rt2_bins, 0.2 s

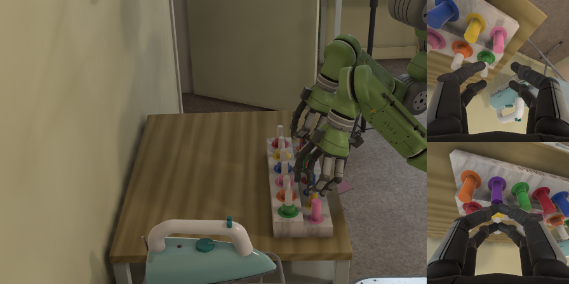R 389 -65 108, 41 10 -91, -24 97 0, 0, tips 18 -5 145, 18 6 145, -18 5 145, -18 -6 145. L 390 205 138, 38 19 -90, -43 90 0, 40, tips 18 28 146, 18 -28 146, -18 -28 147, -18 28 146. Base. Camera 530 1343 946, 6 -85 -52, -100 -4 -5

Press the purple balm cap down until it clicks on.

0 129 138 134 127 127 133 255 128 128 128 128 128 128 128 127 129 128 129 129 129 128 128 128 128 128 174 128 128 128 128 128 128 128 128 128 128 128 128 128 128 128
